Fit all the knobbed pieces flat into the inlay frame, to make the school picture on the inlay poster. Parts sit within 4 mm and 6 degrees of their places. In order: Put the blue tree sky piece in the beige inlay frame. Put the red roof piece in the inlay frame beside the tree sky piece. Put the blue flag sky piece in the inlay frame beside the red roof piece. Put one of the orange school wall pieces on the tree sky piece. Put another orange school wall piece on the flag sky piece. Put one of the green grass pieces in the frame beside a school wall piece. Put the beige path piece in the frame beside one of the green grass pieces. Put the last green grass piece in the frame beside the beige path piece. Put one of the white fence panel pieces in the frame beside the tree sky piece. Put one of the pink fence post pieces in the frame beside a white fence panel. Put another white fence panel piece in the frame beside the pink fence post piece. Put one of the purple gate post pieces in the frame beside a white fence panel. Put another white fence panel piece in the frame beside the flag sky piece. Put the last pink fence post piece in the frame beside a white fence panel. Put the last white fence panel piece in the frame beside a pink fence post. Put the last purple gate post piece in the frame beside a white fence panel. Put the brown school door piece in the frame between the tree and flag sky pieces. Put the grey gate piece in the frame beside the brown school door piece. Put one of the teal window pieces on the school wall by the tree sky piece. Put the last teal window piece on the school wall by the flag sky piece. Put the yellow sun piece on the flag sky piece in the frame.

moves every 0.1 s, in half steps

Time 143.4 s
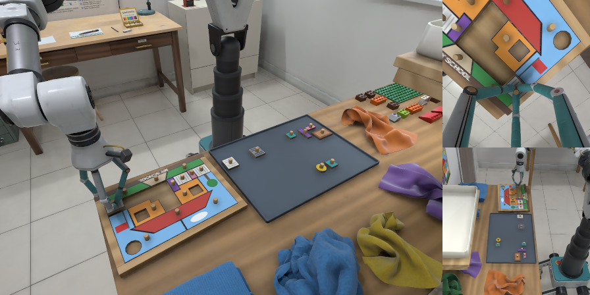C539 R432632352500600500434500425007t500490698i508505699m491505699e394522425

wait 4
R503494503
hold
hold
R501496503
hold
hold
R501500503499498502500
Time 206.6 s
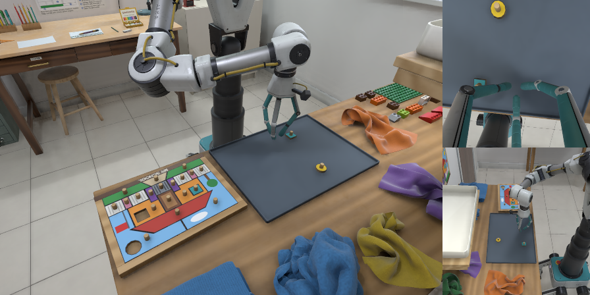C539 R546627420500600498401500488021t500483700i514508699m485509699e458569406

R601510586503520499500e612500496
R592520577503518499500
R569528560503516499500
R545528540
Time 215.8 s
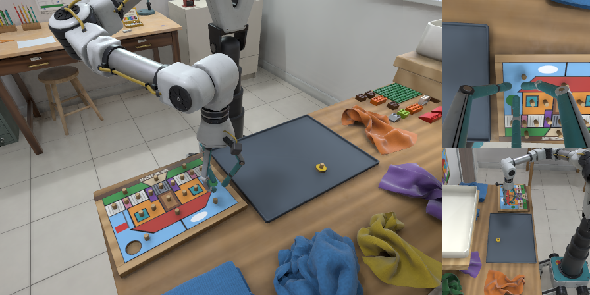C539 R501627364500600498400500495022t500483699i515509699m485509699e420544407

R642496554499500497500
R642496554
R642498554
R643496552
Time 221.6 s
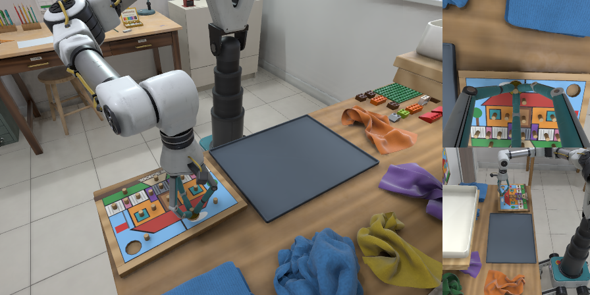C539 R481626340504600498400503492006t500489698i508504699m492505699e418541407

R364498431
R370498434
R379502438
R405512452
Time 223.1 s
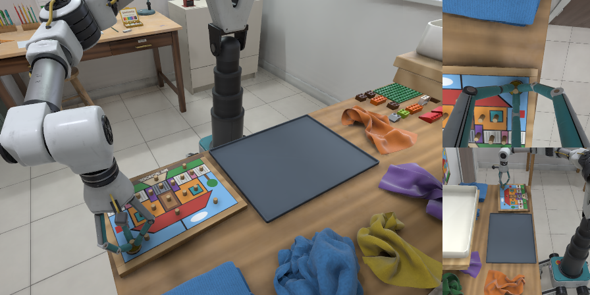C539 R452632324503600497400503491006t500489698i508504699m492505699e416540408

hold
R500496504
R498498505501500503500
R498502505
R498506504
R498508504
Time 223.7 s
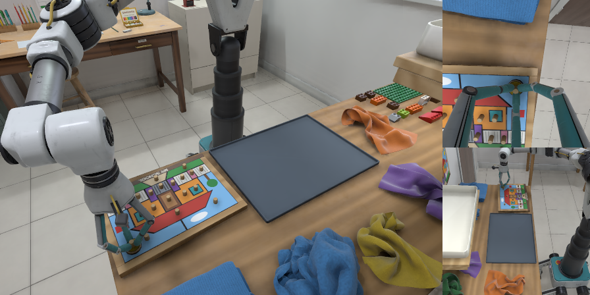C539 R451633324502600498400502491006t500489698i508504699m492505699e417540408

R498508504
R500508504
R501508503
R503506503
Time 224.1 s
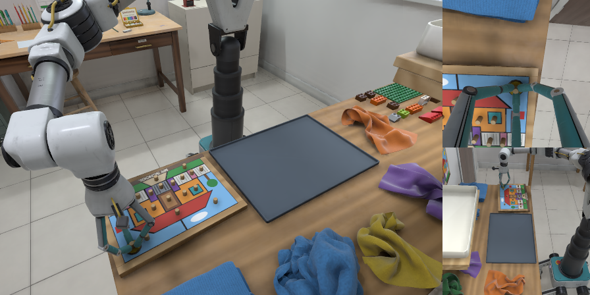C539 R451635325502600498400502491006t500489698i508504699m492505699e417541408

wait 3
R501496503t500510497i488491495m512492495
Rt500503499i496497499m504497499
R501494503t500499500i501500500m499500500
R501492503t500499500i501501500m499501500
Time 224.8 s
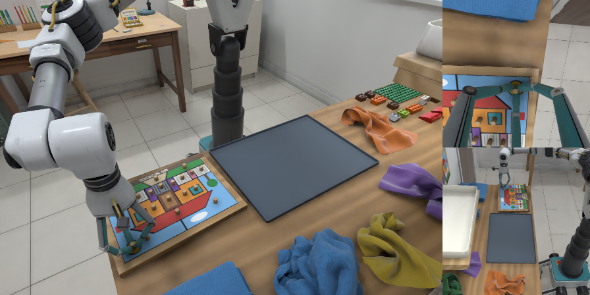C539 R451635325502600498400502491010t500487699i509505699m491505699e417541408

R501484503t500498500i501501500m499501500
R501474503t500498500i502501500m498501500
R502456505t500497500i503501500m497501500
R507438510i504502500m496502500
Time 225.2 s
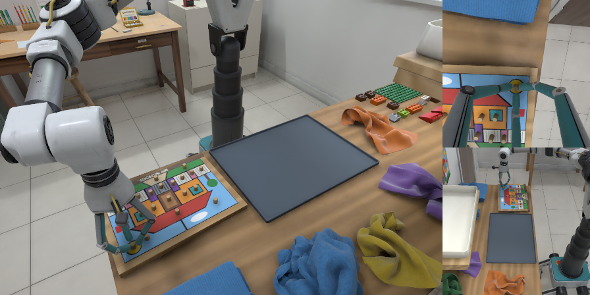C539 R451631325502600498400502491015t500485699i512506699m488507699e416540408

R522420519
R539408531i503502500m498502500
R558402546t500499500
R569400556t500499501m499501500
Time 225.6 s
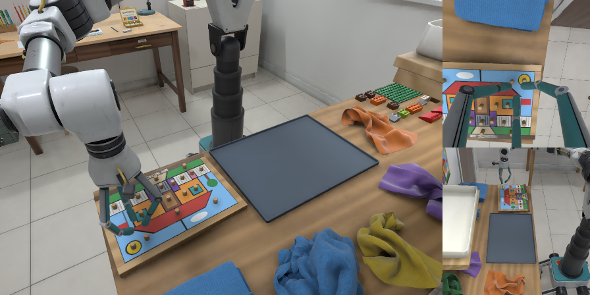C539 R457618329502600497400502491021t500483699i515509699m486509699e413535409

R576406561m499500500
R574414560
R564432551
R550450540
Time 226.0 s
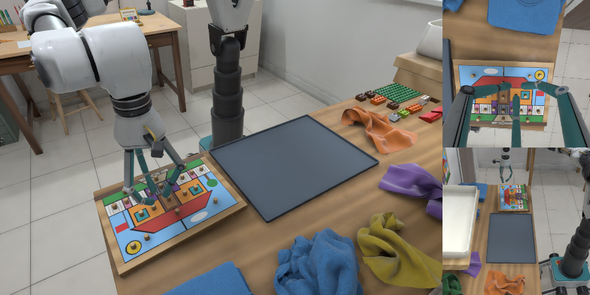C539 R468605338502600497400501491022t500483700i515509699m485509699e411532410

R530468525
hold
hold
hold
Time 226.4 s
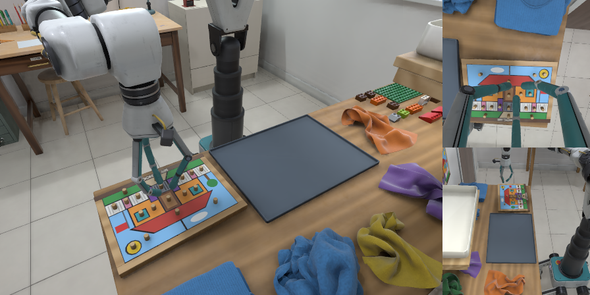C539 R471603340502600498400502491022t500483700i515509699m485509699e411531409

hold
hold
hold
hold
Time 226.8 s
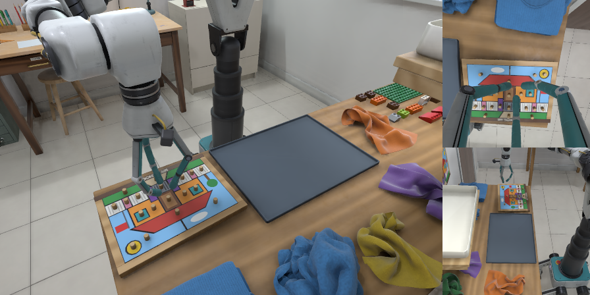C539 R471603340502600498400502491022t500483700i515509699m485509699e411531409

hold
hold
hold
hold
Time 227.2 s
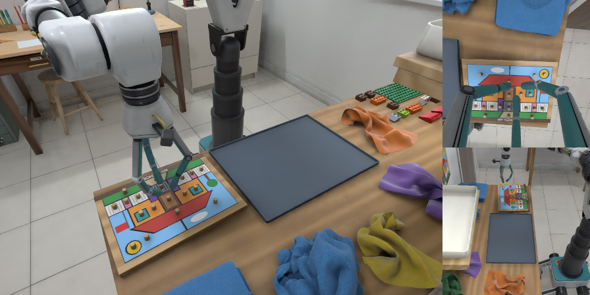C539 R471603340502600498400502491022t500483700i515509699m485509699e411531409

done
